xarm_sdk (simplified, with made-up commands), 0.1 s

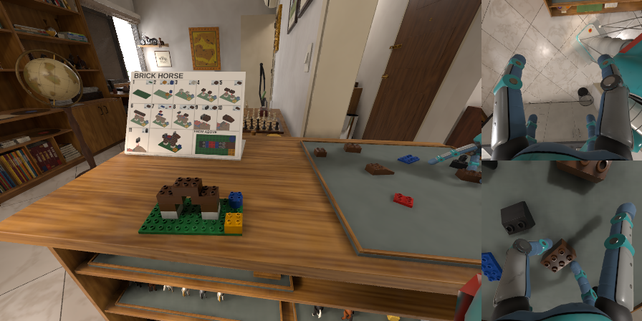R 103 -785 858, 1 0 -100, -46 89 -1, 42, tips 0 -28 123, 92 0 112, 0 28 123, -96 0 109. L 305 326 1307, 0 0 -100, 0 -100 0, 126, tips 0 73 123, 73 0 123, 0 -73 123, -73 0 123. Base. Head -35 28. Camera 151 -53 1098, 72 -51 -46, -58 -82 0
right.set_servo_cartesian([103.4, -785.1, 857.7, -179.6, 0.4, -152.7])
right.set_gripper_position(285)
right.move_thumb(0.0, -27.7, 122.8)
right.move_index(92.0, 0.0, 112.2)
right.move_middle(0.0, 28.0, 123.3)
right.move_ring(-96.1, 0.0, 108.5)
left.set_servo_cartesian([304.8, 326.2, 1306.9, 179.8, 0.3, 0.0])
left.set_gripper_position(850)
left.move_thumb(0.0, 72.7, 123.1)
left.move_index(72.8, 0.0, 123.1)
left.move_middle(0.0, -72.8, 123.1)
left.move_ring(-72.8, 0.0, 123.1)
base.move(0.0, 0.0, 0.0)
head.move(-35.3, 27.5)

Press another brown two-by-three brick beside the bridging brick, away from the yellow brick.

right.set_servo_cartesian([103.3, -785.1, 857.7, -179.6, 0.4, -152.7])
right.set_gripper_position(252)
right.move_thumb(0.0, -23.7, 122.9)
right.move_index(95.9, 0.0, 108.3)
right.move_middle(0.0, 23.0, 123.4)
right.move_ring(-95.6, 0.0, 109.0)
left.set_servo_cartesian([304.7, 326.2, 1306.9, 179.8, 0.3, -0.1])
head.move(-35.2, 27.5)
